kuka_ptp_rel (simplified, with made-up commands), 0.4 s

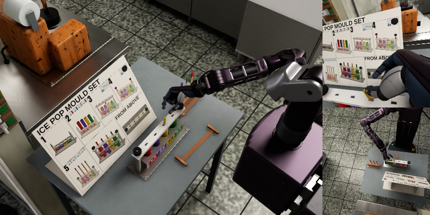R joints 52 58 -77 115 46 -21 88, 472 -61 203, -5 81 -58, 100 2 -5, 9, tips 13 24 105, 13 54 105, 5 37 62, -8 34 55, -18 33 50. Torso joints 760. Base. Camera -35 510 1220, 41 -44 -80, -72 -69 1

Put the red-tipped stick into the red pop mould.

PTP_REL {A1 17.10, A2 8.21, A3 -15.56, A4 -5.21, A5 44.71, A6 6.70, A7 -39.88}
GRIP(9.2)
